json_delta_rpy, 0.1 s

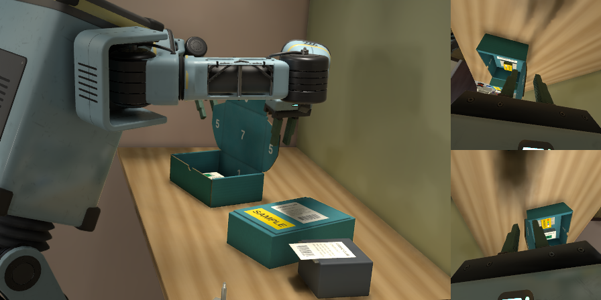R 553 -156 986, 2 20 -98, -99 16 1, 27. L 618 210 966, -11 -59 -80, 99 -17 -2, 34. Base. Camera -708 -1408 1444, 63 73 -27, 77 -64 7

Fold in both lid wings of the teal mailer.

{"right": {"position": {"x": 1.1, "y": 7.8, "z": 0.1}, "grip": 0.20}, "left": {"position": {"x": -1.7, "y": -7.9, "z": 0.0}, "grip": 0.22}}
